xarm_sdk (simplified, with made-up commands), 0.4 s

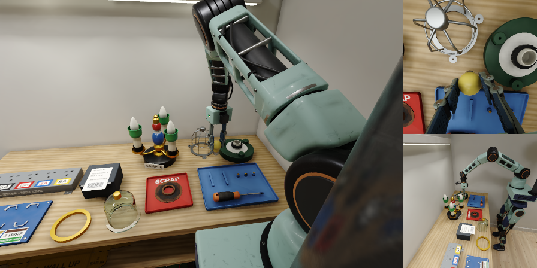R 618 7 98, 0 0 -100, 35 -94 0, 42. Base. Camera -87 187 580, 85 -13 -51, -14 -99 2
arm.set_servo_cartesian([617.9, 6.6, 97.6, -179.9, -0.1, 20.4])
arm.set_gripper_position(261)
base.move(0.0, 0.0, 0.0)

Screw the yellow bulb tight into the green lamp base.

arm.set_servo_cartesian([636.6, -32.6, 123.8, -180.2, -0.2, 59.4])
arm.set_gripper_position(240)
